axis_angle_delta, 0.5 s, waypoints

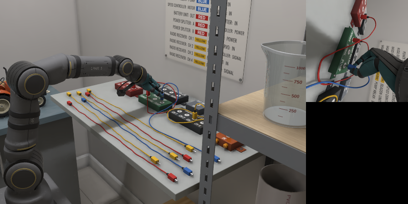R 582 30 59, 56 -47 -69, 65 76 1, 2, tips 14 29 104, 14 48 106, 6 38 53. Base. Camera -134 -864 511, 56 73 -39, 80 -61 0

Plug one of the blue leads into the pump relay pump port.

position: 0.0 0.0 -0.7; rotation: -0.13 -0.99 -0.03 0.4; gripper: 0.0; thumb: 0.1 1.3 -0.4; index: 0.2 -1.4 -0.5; middle: 0.0 0.0 0.0
base: 0.0 0.0 0.0
